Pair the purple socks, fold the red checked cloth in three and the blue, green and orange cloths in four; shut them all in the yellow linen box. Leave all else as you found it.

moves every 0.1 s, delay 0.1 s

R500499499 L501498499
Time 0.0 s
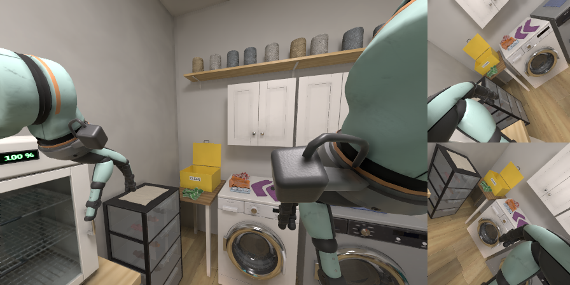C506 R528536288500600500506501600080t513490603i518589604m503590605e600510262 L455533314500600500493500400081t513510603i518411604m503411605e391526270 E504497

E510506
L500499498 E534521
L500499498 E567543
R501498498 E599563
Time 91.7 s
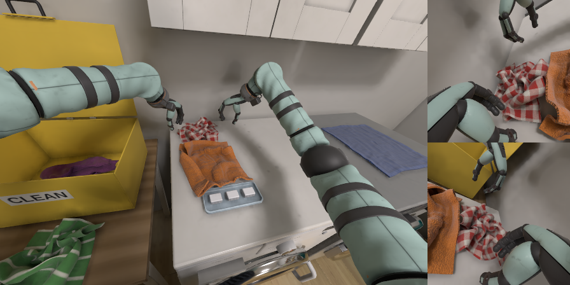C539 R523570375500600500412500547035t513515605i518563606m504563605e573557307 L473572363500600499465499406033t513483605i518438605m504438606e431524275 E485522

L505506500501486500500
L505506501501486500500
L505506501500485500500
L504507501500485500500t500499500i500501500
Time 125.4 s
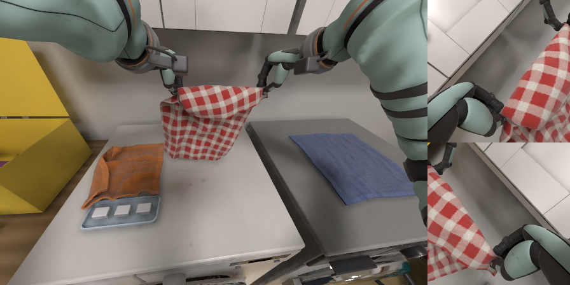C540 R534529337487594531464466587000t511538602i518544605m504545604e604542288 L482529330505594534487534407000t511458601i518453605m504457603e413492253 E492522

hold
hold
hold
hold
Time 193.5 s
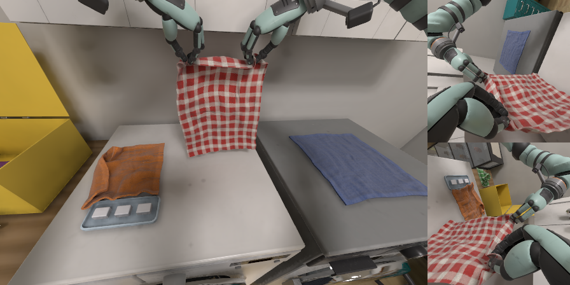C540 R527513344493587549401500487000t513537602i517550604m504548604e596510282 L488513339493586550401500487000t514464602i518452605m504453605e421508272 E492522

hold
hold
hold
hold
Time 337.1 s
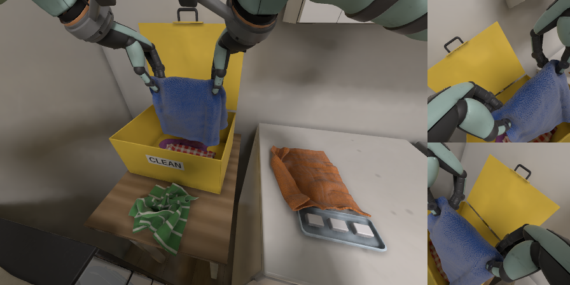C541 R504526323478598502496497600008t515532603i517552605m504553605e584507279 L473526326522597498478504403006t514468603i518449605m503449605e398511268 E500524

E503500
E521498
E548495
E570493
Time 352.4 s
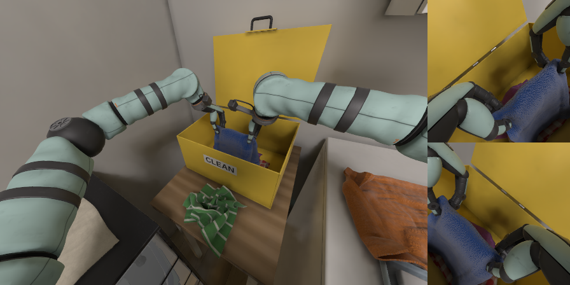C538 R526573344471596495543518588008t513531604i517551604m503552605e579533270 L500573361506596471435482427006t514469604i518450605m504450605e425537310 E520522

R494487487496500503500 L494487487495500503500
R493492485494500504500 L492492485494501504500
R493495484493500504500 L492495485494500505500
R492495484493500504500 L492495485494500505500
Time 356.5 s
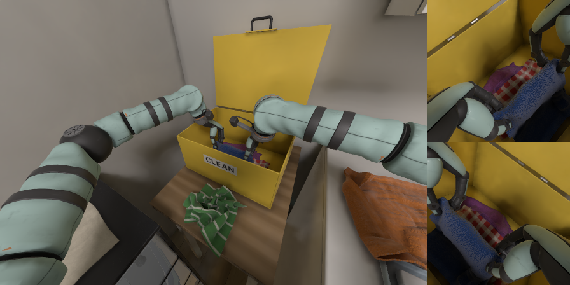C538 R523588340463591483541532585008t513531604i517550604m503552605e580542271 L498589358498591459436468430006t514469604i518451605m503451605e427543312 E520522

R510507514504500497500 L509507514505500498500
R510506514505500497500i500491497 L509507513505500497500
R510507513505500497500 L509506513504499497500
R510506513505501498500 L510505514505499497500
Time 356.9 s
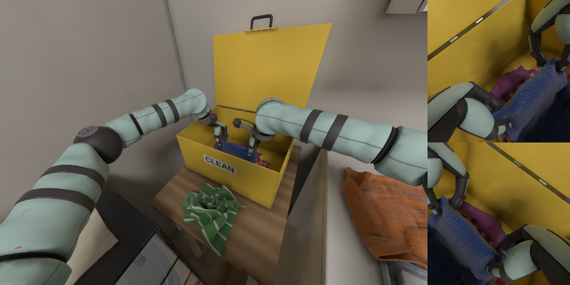C538 R527592347467594489542525587008t513531604i518551604m503552605e578544271 L502592364501594465435474429006t514469604i518450605m503450605e431545313 E520522

R510505514505501498500 L510506514505500497500
R509505514505500497500 L509506514505500497500
R509506514505500497500 L509506514505500497500
R509505513505500497500 L509505512505500497500
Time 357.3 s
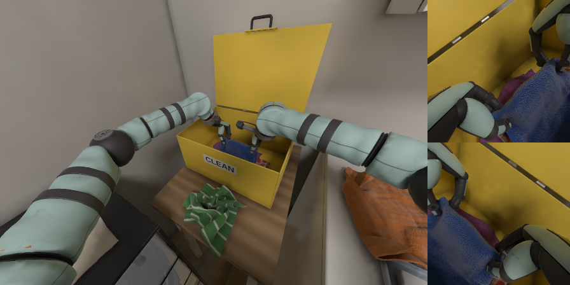C538 R532596354471596495543518588008t514531604i518551604m503552605e576547272 L506596372506596471434482427006t514469604i518450605m503450605e437549314 E520522

R507503509 L507503509504500498500
R504501505502500499500 L505500505
R504500503502500499500t501515494 L503499503
R504499502 L502499503502500499500
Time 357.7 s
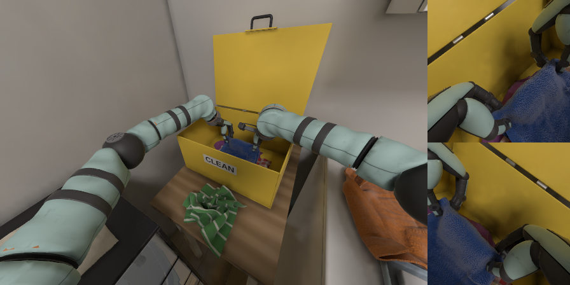C538 R535598359474596499543513589008t514531604i518551605m503552605e573549273 L509598377509597475433487426006t514469604i518450605m503450605e442552314 E520522

R502499501501500499500 L502499501
hold
hold
hold
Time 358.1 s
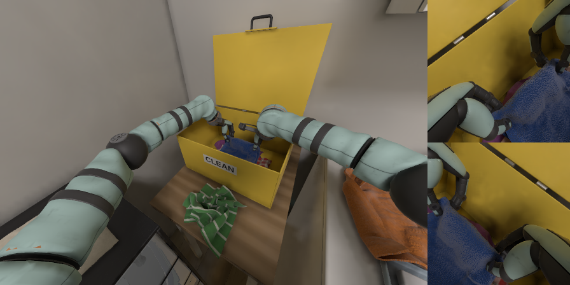C538 R535598361475597500543511589007t514532604i518551605m503553605e573549273 L510598378509597477433489426006t514469603i518450605m503450605e444552314 E520522

hold
hold
R500498497 L500498497
hold
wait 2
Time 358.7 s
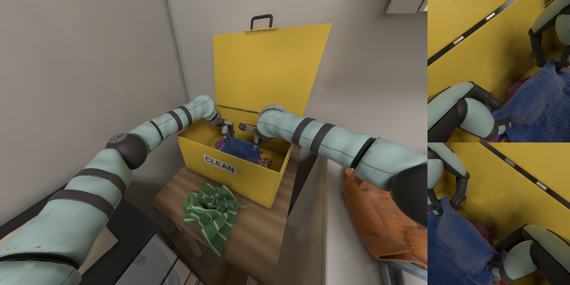C538 R535598361475597501543511589007t514532604i518551605m503553605e573549273 L510598378509597477433489426006t514469603i518450605m503450605e443552314 E520522

R501498498 Lt500486495
R502498499i499490497 L501498499t500487495i499510496
R502498500501500499500t500510496i499493498m500495498 L501497499501500499500t499491497i500507498m500503499
R502498500502500499500t500500499i500498499m500499499 L501497499502500499500t499499500i500502500m500499500
Rt499492501i500505501m500503500 L501497500t498508501i500495500m500494500
R502497499501500499500t499494501i500503501m500501500 L501498500501500499500t498506501i500498500m501497500
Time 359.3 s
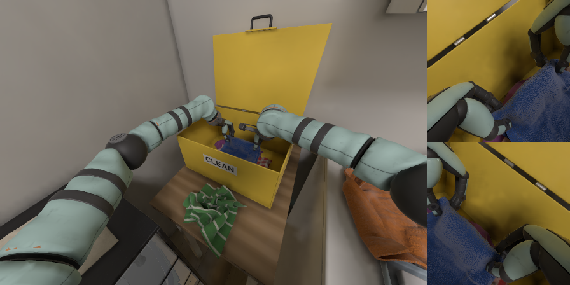C538 R536598361476597502544509590009t513530604i518551605m503553605e573549273 L510598378510597478433490426007t514469604i518449605m503449605e443552314 E520522

R502497500t499489501i500508501m500507500 L501498499502499499500t498511500i500492499m501492499
R502498500501501499500t499494500i500502500m500502500 L501497499t499505500i500497500m500498500
R501498499502501499500t500491500i500506500m500506500 L501497500501500499500t499508500i500494500m500494500
R501497499i500506500m500506500 L502497499t500507500i500494500m500494500
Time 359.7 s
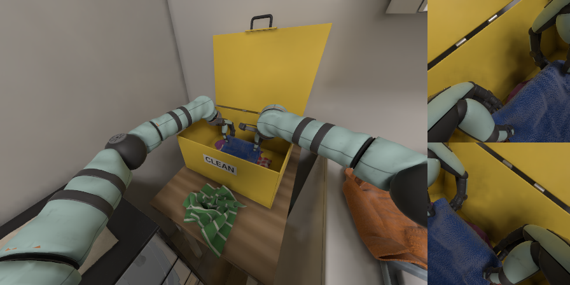C538 R537598362477597503544508589025t513520605i518558606m503558605e573549273 L511598379511597480434492425024t513479605i518443605m504443605e443552314 E520522

R502492499 L501492499501500500500t500505500m500494500
R501486499 L500486499501500500500
R501484499 L500484499
R501484499 L501484499
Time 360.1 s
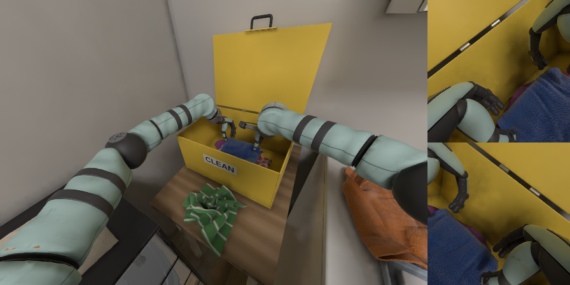C538 R537595363477597504544506589036t513515605i518563606m503564605e573548273 L511595380512597481434494426035t512484605i518437605m504437605e443551314 E520522

R501485499 L502484498
R501484498 L501484497
R497480492499500501500 L496480492499500501500
R493476485498500502500 L492476485497500502500
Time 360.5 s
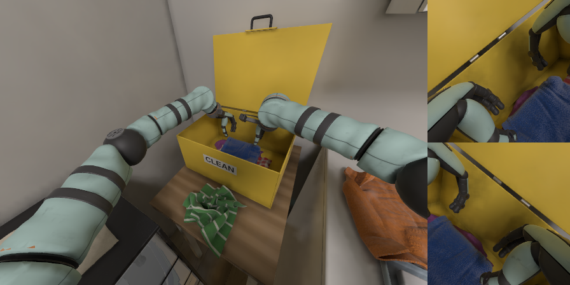C538 R537589363477597504544506589036t513515605i518564606m503564605e572545273 L511589380512597481434494426035t512485605i518437605m504437605e444548314 E520522

R491474482497500502500e503483497 L490474482497500502500
R490474482496500502500e500484497 L491473482497500502500
R490475482496499502500 L491474482496500502500
R492475482496499502500 L491475482496500503500
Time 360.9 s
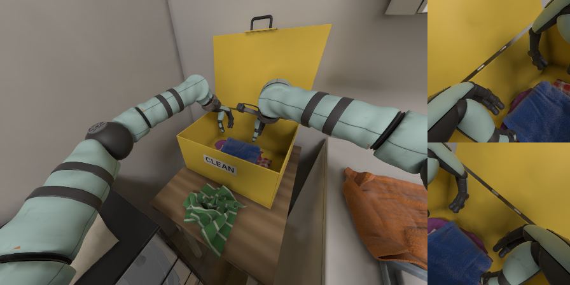C538 R533579357475597500544511589036t513515605i518564606m503564605e575538272 L507579374510597477434489426035t512485605i518437605m504436605e437543313 E520522

R492475483497500503500 L491475483497500503500
R491475482497500503500 L491475482496501502500e494485497
R489475479496500503500 L490475479495501502500
R488475477495500503500 L488475477495500503500
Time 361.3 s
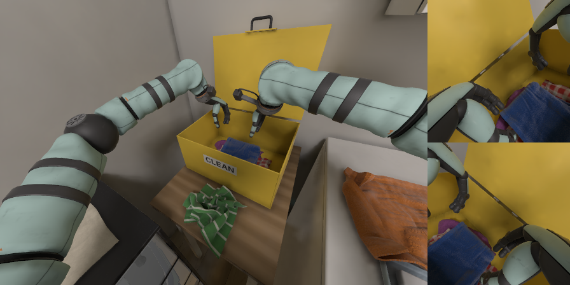C538 R529568349471596496543517589036t513515605i518564606m503564605e577532270 L503569367506596472434482427035t512485605i518437605m504436605e432536312 E520522

R488475477494500503500 L487475477495500504500
R488476477494500503500 L487476477495500504500
R488477477495500504500 L488476477494500504500
R489478478495500503500 L489477478495500503500
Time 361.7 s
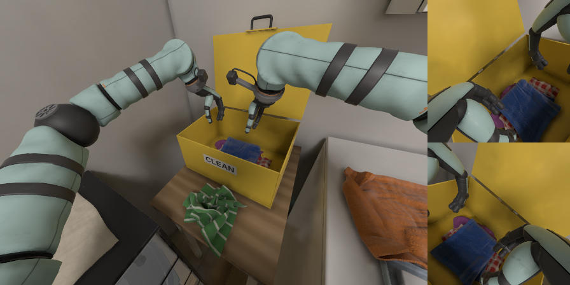C538 R523558340467594488542526587036t513515605i518564606m503564605e577525268 L497558357501594465435474428035t512485605i518437605m504436605e427529309 E520522

R494486486497500502500 L494485486497500502500
R498494494
L501499499
hold
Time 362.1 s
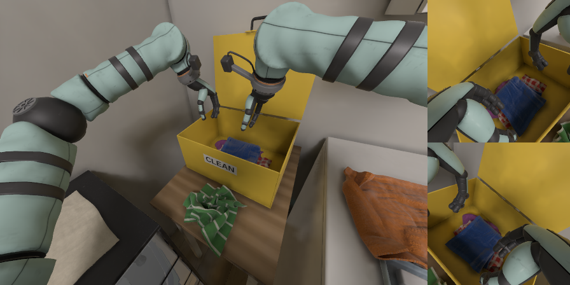C538 R520552334464592484542531586036t513515605i518564606m503564605e577521267 L494552351499592461436469429035t512485605i518437605m504436605e424525307 E520522

hold
hold
R495500487501495494500 L493496495506504502500t500501500i500499500
R490502477501490489500t500499500i500501500m500501500 L486494494511507504500m500499500
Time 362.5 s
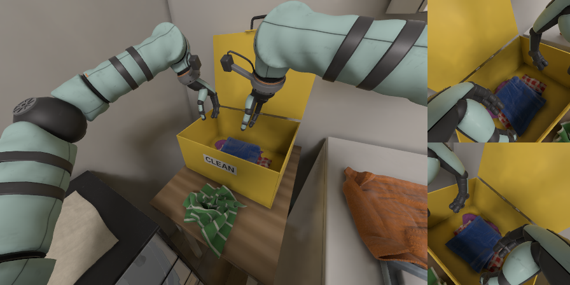C538 R520552334464592484541531585036t513515605i518564606m503564605e577521267 L494552351498592460436468430035t512485605i518437605m504436605e424525307 E520522

R487502473502489488500 L483493493513508504500i500499500
R487502473502489487500 L483493492513508504500t500501500i500499500m500499500
R488502473501489487500 L483494493513508505500m500499500
R488503473501489487500t500499500i500501500m500501500 L483494494513508505500t500502500i500499500m500499500
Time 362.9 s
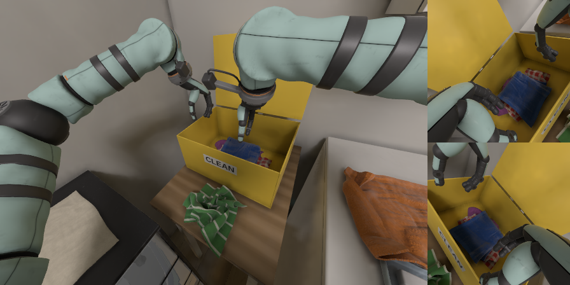C538 R515554323484597483532522592038t513514605i518564606m503565605e575517266 L487551349489597479430478432037t512485604i518436605m504436605e416524304 E520522

R488503473502489488500 L484494494513508505500i500499500m500499500
R488504473502489489500 L484494493512508504500
R488513475503491494500 L485495494507507500500
R488523476504493500500 L487496495501507496500
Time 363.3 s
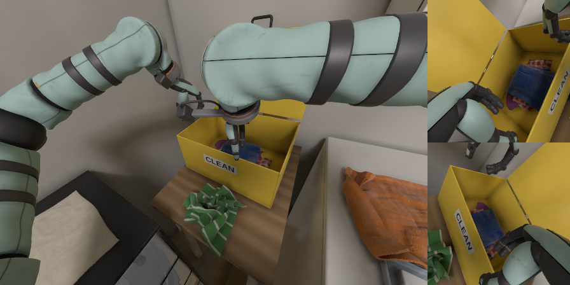C538 R510556312505599485520514597039t513513605i518565606m503565605e572512264 L479549348482598500423486437040t512487604i518435605m504435605e408525299 E520522

R488528476504494503500 L489498496498507494500
R488528476504493503500 L489497496498507494500
R488528476504493503500 L488497496499507494500
R488528476504494504500 L488496496499507494500
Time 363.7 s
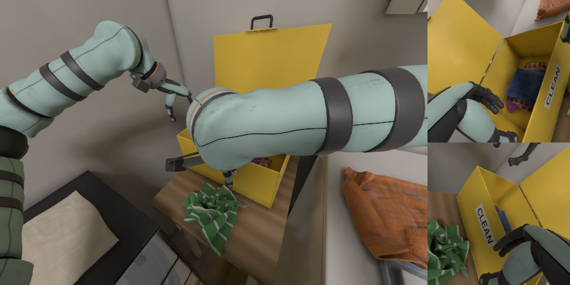C538 R505568302505600492509507599039t513513605i518565606m503566605e573516266 L473548347489599502416492446040t512487604i518435605m504435605e401527295 E520522

R488528476504494504500 L488496496498507494500
R489527478504494503500 L489497496498506494500
R492527484502495502500e496521508 L493498496499504496500
R495527490501497501500e498525509 L496498497500502499500
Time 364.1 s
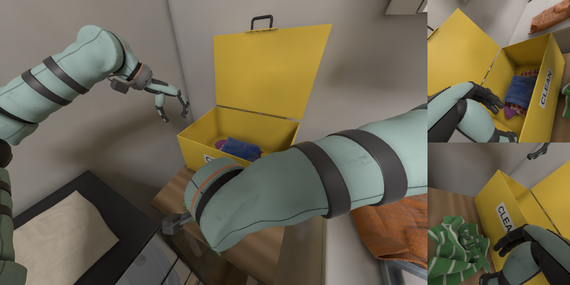C538 R499581293501600499499501600039t513513605i518565606m503566605e572522269 L468547346499600500411499455040t512487604i518435605m504434605e396528291 E520522

R497527493500498500500 L498498497500501500500
R497527494 L499499497500501500500
R497525494500499500500 L498498497500501500500
R497526494500498500500 L497498496500501500500
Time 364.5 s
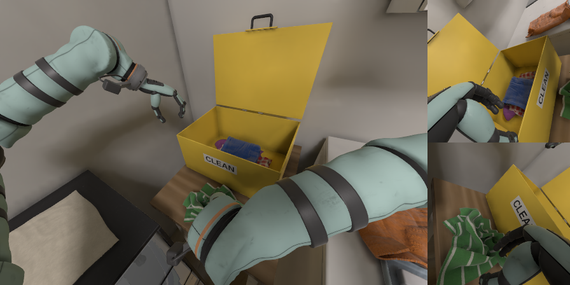C538 R497594290500600500496500600039t513513605i518565606m503566605e570531272 L467547345500600500409500457040t512487604i518435605m504434605e394528290 E520522

R496526494 L498498496500502500500
R497525494500498501500 L499499497
R499515496 L499499498
hold
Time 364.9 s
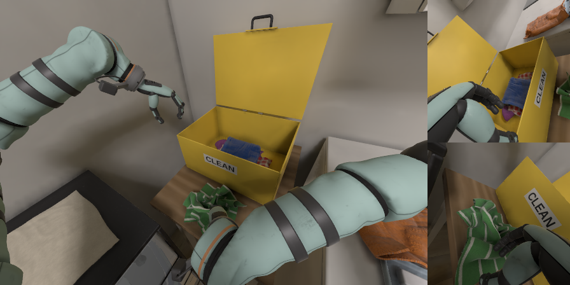C538 R495606288500600500493500600039t513513605i518565606m503566605e568540274 L466547344500600500409500459040t512487604i518435605m504434605e394528289 E520522

R500498498
R500498498
R500499499 L501498499
R500504499
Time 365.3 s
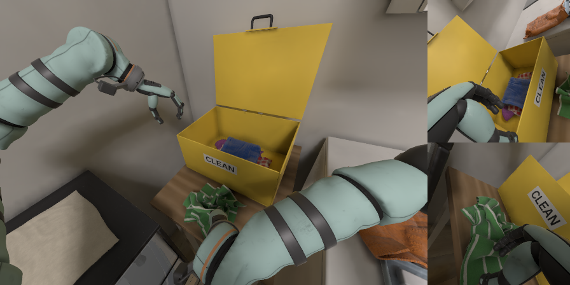C538 R495607287500600500493500600039t513513605i518565606m503566605e568541274 L465547344500600500409500459040t512487604i518435605m504434605e393528289 E520522

R501508499
R501509499
R500510498
R500510498
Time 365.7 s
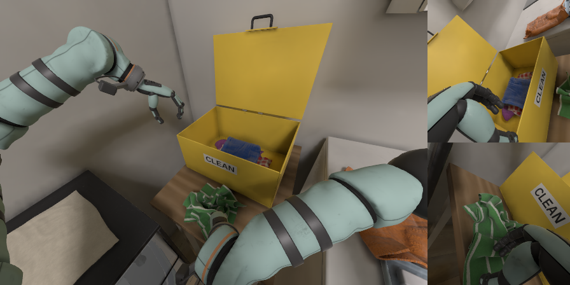C538 R495611287500600499492500600039t513513605i518565606m503566605e567543274 L465547344500600500409500459040t512487604i518435605m504434605e393528289 E520522

R501509499
R501506499
R501501499
R501499498i500500499
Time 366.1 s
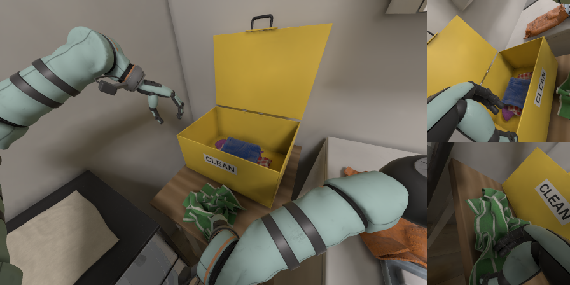C538 R495614287500600500493500600039t513513605i518566606m503565605e567546275 L465547344500600500409500459040t512487604i518435605m504434605e393528289 E520522

R500500499
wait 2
R501500498m501501500
Rt500501499i500498500m501500500
R500501499t500506499m500499500
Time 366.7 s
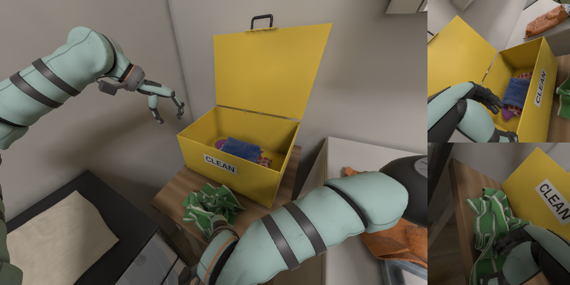C538 R495615287500600500492500600040t513513605i518566605m503565605e567546275 L465547344500600500409500459040t512487604i518435605m504434605e393528289 E520522

Rt501511498i499494500m500497500
Rt501515497i499491499m500496499
Rt501513498i499490499m500495500
R501500498t499493501i500500501m500500501
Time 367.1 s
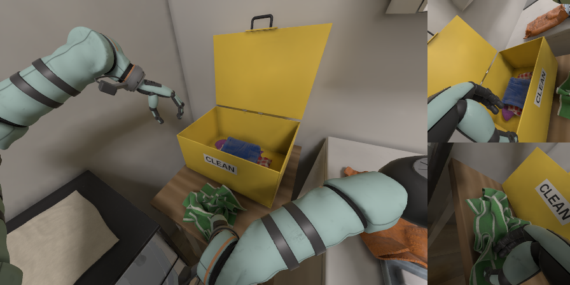C538 R495615288500600500493500600023t514525603i517561604m503562604e567547275 L465547344500600500409500459040t512487604i518435605m504434605e393528289 E520522

Rt499490502i500502501m500501501
Rm500502501
R500501499t500498501i500501501m500499501
Rt500504500i500498500m500500501
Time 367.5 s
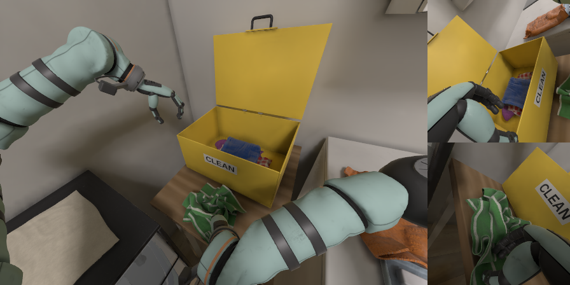C538 R495615287500600500492500600030t513518604i517560605m503561605e567547275 L465547344500600500409500459040t512487604i518435605m504434605e393528290 E520522

R501501499t500502500i500499500m500499500
Rt500503500i500499500
Rt501507499i500496500m500498500
Rt500499500i500500501m500500501
Rt500505499i500496499m500499500
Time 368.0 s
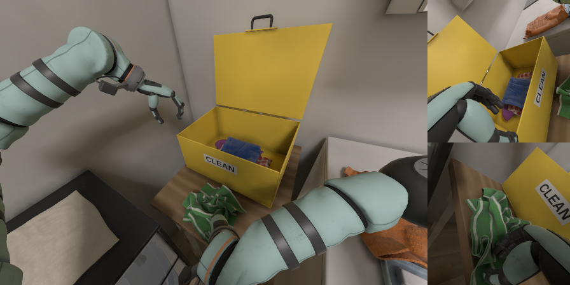C538 R495615288500600500492500600024t513522604i517558605m503559604e567547275 L465547344500600500409500459040t512487604i518435605m504434605e394528289 E520522

Rt500510497i500492498m500496499
Rt500500501i500498500m500498500
R500500498t500497501i500501501m500501501
Rt500502500i500498500m500500501
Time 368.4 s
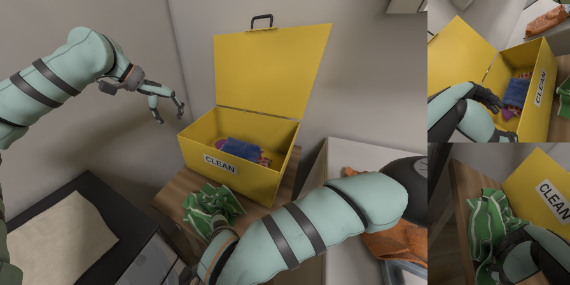C538 R495615288500600500493500600014t513529603i517554604m503556604e567547275 L465547344500600500409500459040t512487604i518435605m504434605e393528289 E520522

Rt501511496i500493498m500497499
Rt500499501i500499501m500499501
Rt500498501i500501501m500501501
Rt500503500i500498500m500499501
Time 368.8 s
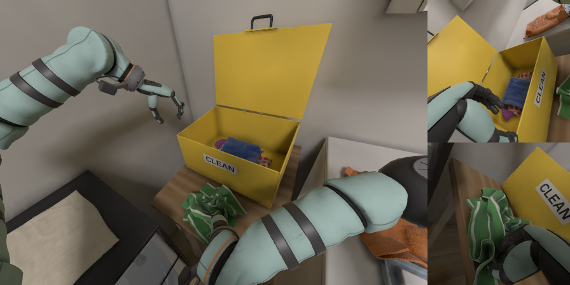C538 R495615287500600500493500600009t513531602i518552604m503555604e567547275 L465547344500600500409500459040t512487604i518435605m504434605e393528289 E520522

Rt501511496i500494498m500496499
Rt501511496i500493498
hold
Rt500505499
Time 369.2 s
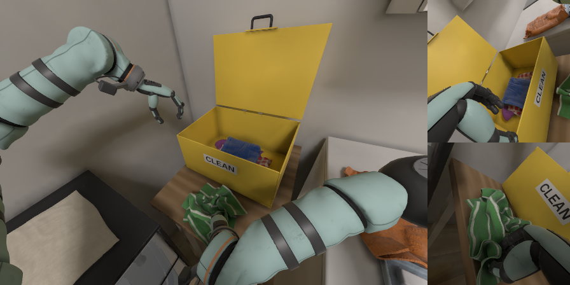C538 R495615287500600500493500600002t514535601i518549604m503552604e567547275 L465547344500600500409500459040t512487604i518435605m504434605e393528289 E520522

R501500498t500505499i500496499m500499500
Ri500495499m500498500
hold
R500500499t501503499m500498500
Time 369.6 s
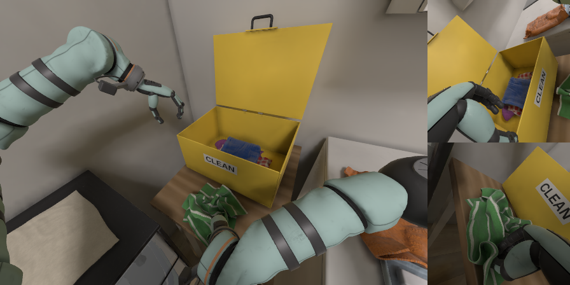C538 R495615287500600500493500600000t513540600i518546603m503550603e567547275 L465547344500600500409500459040t512487604i518435605m504434605e393528289 E520522

hold
Rt501504499i499495498
Rt502505498m500499500
Rt502506498i499494498m500499500
hold
Rm500499500
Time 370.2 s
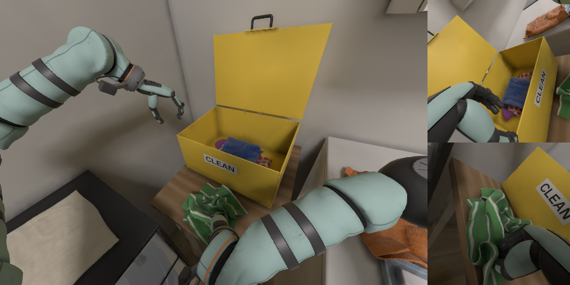C538 R495615287500600500493500600000t512540601i517546604m503548603e567547275 L465547344500600500409500459040t512487604i518435605m504434605e393528289 E520522

Rt502506498m500498500
Ri500493498
hold
R501499498t502507497
Rm500498499
R500500499i499493497
hold
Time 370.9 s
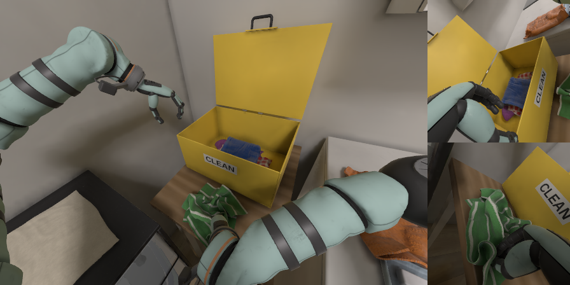C538 R495615287500600500493500600000t512540601i518546604m503546604e567546275 L465547344500600500409500459040t512487604i518435605m504434605e393528289 E520522

hold
R501496499i500493497
R501493499
R500491500
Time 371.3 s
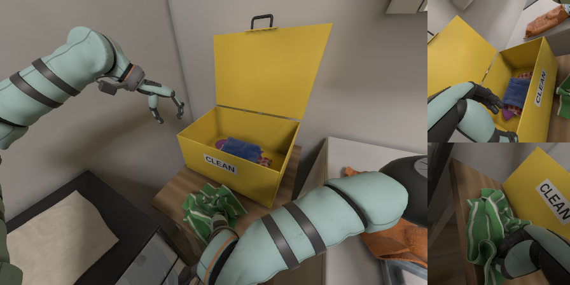C538 R495614287500600500493500600000t511541601i517545604m503546603e567546275 L465547344500600500409500459040t512487604i518435605m504434605e393528289 E520522

R500490500
R501490500
R501490500t501492504i500502502m500501502
R500493499t501495504i500499502m500498502
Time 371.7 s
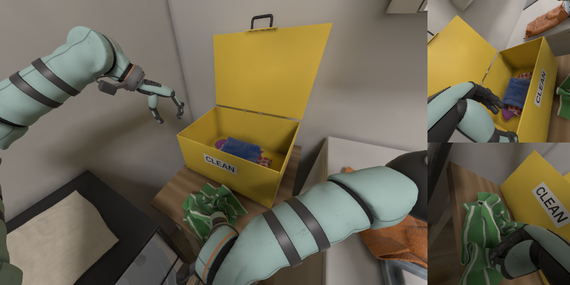C538 R495611288500600500492500600000t511541601i518545604m503546603e567544274 L465547344500600500409500459040t512487604i518435605m504434605e393528289 E520522

Rt501497503i500497501
Ri500495499m500495500
Rt501504498i499494498m500498499
R502493501500498499500t501503499i499497499m500500499
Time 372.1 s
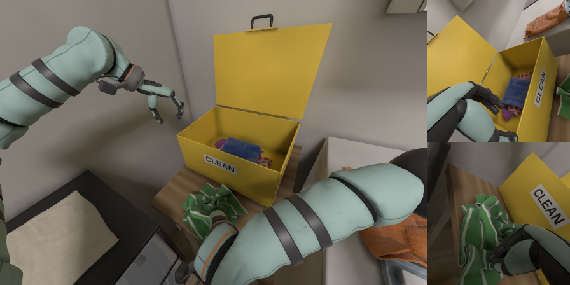C538 R495609288500600500493500600000t512536605i518544606m503544605e567542274 L465547344500600500409500459040t512487604i518435605m504434605e393528289 E520522

R504487503501495498500t501502499i499499499
R505483505501493497500t501494500i500507500m500505500
R505482506501492497500m500505501
R505483505501492497500t501493500m500505501
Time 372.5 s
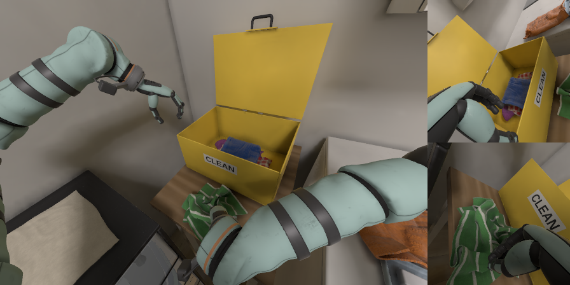C538 R496605290503600500486500599000t512535604i517544605m503545605e570540273 L465547344500600500409500459040t512487604i518435605m504434605e393528289 E520522

R505483505501493497500i500503500
R506488508501492497500t500494500i500504500m500505500
R509495512502489497500i500504500
R511499514503488497500t500495500i500505500m500506500
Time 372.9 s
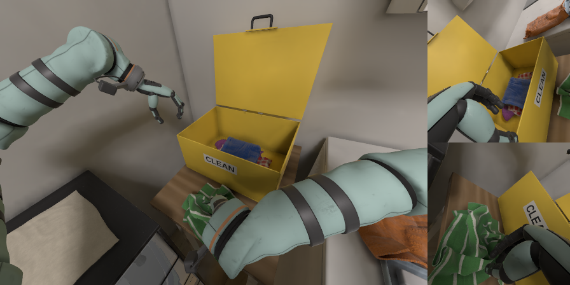C538 R499599293507600502474500597010t513528604i518551605m503550605e574537272 L465547344500600500409500459040t512487604i518435605m504434605e393528289 E520522

R512500515503488497500m500503500
R512501515503489497500t500495500i500505500m500505500
R512501515503489496500t500497500i500503500
R511500514502488496500t500494500i500505500m500505500
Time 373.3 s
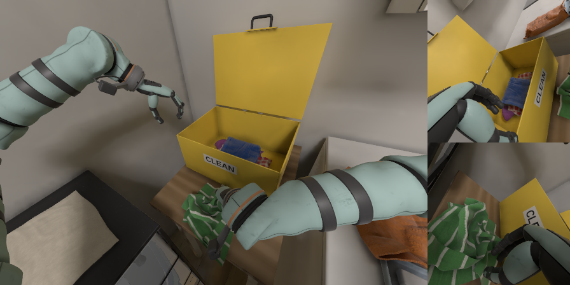C538 R503599300511599508457498590020t513523604i518556605m503556605e582541270 L465547344500600500409500459040t512487604i518435605m504434605e393528289 E520522

R511499514502488497500t500490500i500509500m500509500
R509504511502492498500t500490500i500510500m500510500
R506511507
R503514504
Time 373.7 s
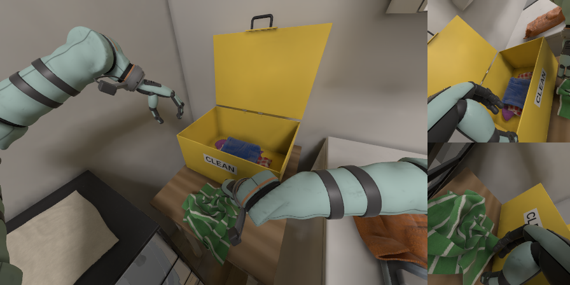C538 R508601307514598513443498582038t513514604i518565606m503565605e587544268 L465547344500600500409500459040t512487604i518435605m504434605e393528289 E520522

R503515503
R503515504
R503514504
R503510502
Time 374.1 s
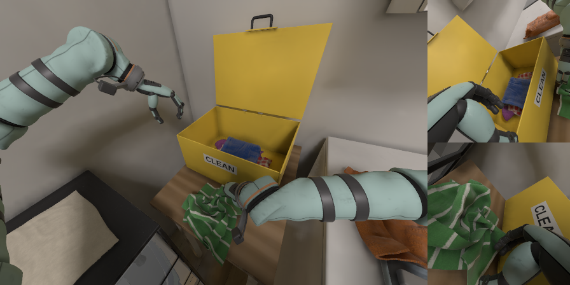C538 R509608309515598513443498582044t512511604i518568606m503568605e588549268 L465547344500600500409500459040t512487604i518435605m504434605e393528289 E520522

hold
hold
hold
R500503499502499501500
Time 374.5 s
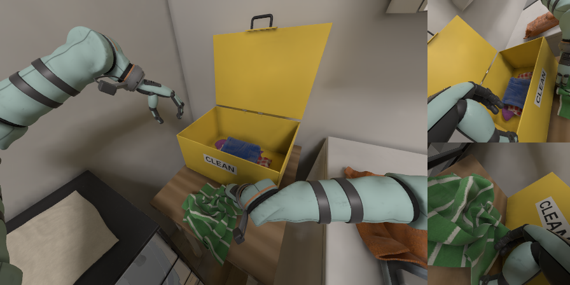C538 R510611310514598513443498582044t512511604i518568606m503568605e588551268 L465547344500600500409500459040t512487604i518435605m504434605e393528289 E520522

R500508500503499502500
hold
hold
R500499498
